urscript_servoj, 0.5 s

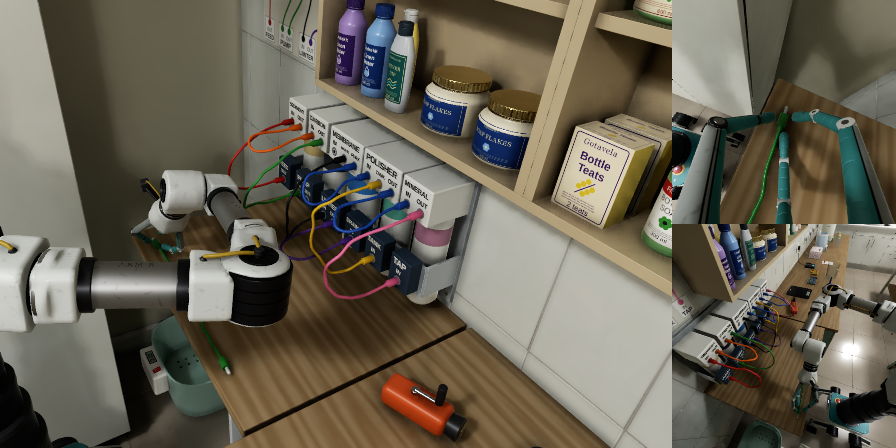R joints 89 29 -95 109 -87 46 -96, 414 176 30, -2 63 -77, 99 -9 -11, 29, tips 0 -21 200, 18 10 199, -18 11 199. Torso joints 294. Base. Camera 126 -899 780, 51 67 -54, 82 -57 8
servoj([1.5597, 0.5052, -1.6633, 1.9097, -1.5269, 0.8020, -1.6713])
rq_move(212)
set_thumb([0.000, -0.021, 0.200])
set_index([0.018, 0.010, 0.199])
set_middle([-0.018, 0.011, 0.199])
set_torso([0.294])
set_base([0.000, 0.000, 0.0000])

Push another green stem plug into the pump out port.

servoj([1.5070, 0.4735, -1.6832, 1.8546, -1.5525, 0.7751, -1.7149])
rq_move(255)
set_thumb([0.000, -0.002, 0.193])
set_index([-0.004, -0.002, 0.190])
set_middle([0.003, -0.002, 0.192])
set_base([0.000, 0.000, -0.0001])
